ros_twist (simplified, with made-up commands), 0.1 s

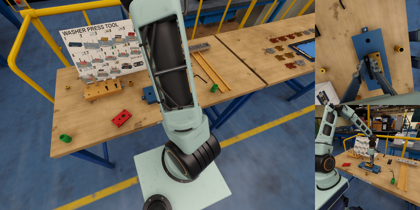R 448 -121 72, 0 0 -100, -100 0 0, 16. Base. Camera -15 111 625, 50 -18 -85, -34 -94 0

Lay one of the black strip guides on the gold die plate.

twist: {linear: {x: 0.000, y: 0.000, z: -0.014}, angular: {x: 0.00, y: 0.00, z: 0.00}}
gripper: {position: 0.009}
cmd_vel: {linear: {x: 0.000, y: 0.000}, angular: {z: 0.00}}
